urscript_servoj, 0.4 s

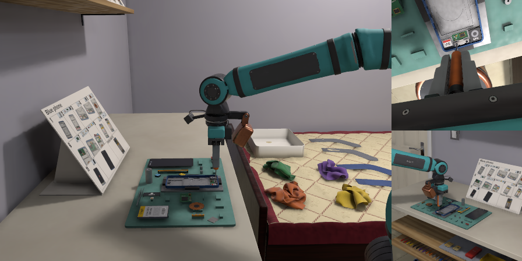R joints 16 -6 114 0 72 163, 559 -140 887, 0 0 -100, 2 -100 0, 15. Base. Camera 538 821 1274, 8 -95 -29, -100 -8 -1
servoj([0.2731, -0.1125, 1.9916, -0.0022, 1.2572, 2.8507])
rq_move(220)
set_base([0.000, 0.000, 0.0000])

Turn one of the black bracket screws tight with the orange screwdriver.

servoj([0.2731, -0.1121, 1.9915, -0.0036, 1.2576, 2.9525])
rq_move(254)
